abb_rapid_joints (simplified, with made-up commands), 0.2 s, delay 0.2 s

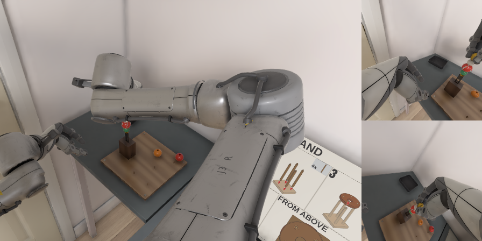R joints 88 31 -96 101 47 -65 95, 675 54 187, 0 -1 -100, 99 17 0, 9, tips 16 38 135, 26 62 136, 6 63 135, -11 45 63. L joints 4 13 -29 119 -18 -72 94, 585 152 91, 46 -48 -74, -72 -70 0, 15, tips 15 -29 135, 17 -72 135, 7 -47 80, -11 -44 71. Torso joints 784. Base. Camera 128 -263 737, 72 20 -67, 35 -93 10
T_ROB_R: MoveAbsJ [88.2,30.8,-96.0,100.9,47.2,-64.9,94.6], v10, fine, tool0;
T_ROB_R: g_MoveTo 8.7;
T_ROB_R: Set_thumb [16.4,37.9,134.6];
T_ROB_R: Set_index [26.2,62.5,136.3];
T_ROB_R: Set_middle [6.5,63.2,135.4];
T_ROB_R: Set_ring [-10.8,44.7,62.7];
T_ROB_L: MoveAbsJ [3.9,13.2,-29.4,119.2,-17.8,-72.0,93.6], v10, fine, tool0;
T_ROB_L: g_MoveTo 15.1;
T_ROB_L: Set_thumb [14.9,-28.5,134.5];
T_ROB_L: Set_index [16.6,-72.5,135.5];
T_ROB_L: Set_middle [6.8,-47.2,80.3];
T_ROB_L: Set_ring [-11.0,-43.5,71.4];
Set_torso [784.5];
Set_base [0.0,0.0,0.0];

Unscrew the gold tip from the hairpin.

T_ROB_R: MoveAbsJ [93.2,36.3,-103.2,97.6,67.5,-28.8,42.5], v150, fine, tool0;
T_ROB_R: g_MoveTo 0.0;
T_ROB_R: Set_thumb [15.4,39.8,134.4];
T_ROB_R: Set_index [25.3,59.3,135.0];
T_ROB_R: Set_middle [6.5,63.2,134.4];
T_ROB_R: Set_ring [-10.8,43.9,66.3];
T_ROB_L: MoveAbsJ [4.0,13.2,-29.4,119.3,-17.8,-72.2,93.5], v10, fine, tool0;
T_ROB_L: Set_thumb [14.9,-28.6,134.6];
T_ROB_L: Set_index [16.4,-72.9,135.5];
T_ROB_L: Set_middle [6.7,-47.1,81.1];
T_ROB_L: Set_ring [-11.0,-43.5,71.5];
Set_torso [783.3];
